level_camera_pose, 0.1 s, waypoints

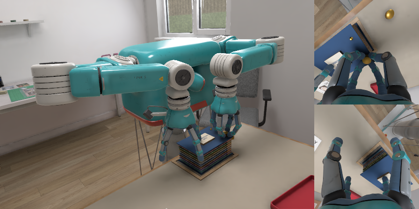R 42 357 580, 1 100 0, 78 -1 62, 126, tips 0 -73 123, 72 0 123, 0 72 123, -72 0 123. L 187 360 653, 1 100 0, 64 0 77, 15, tips 0 15 122, 14 0 121, 0 -13 122, -14 0 121. Base. Camera 1308, -3 36 93, 100 8 0
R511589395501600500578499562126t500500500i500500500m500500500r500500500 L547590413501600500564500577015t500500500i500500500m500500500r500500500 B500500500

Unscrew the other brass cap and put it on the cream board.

R510590395500600500578500562115m500493502 L547591413501600499536500593001t500485491i481500489m501521488r519500489
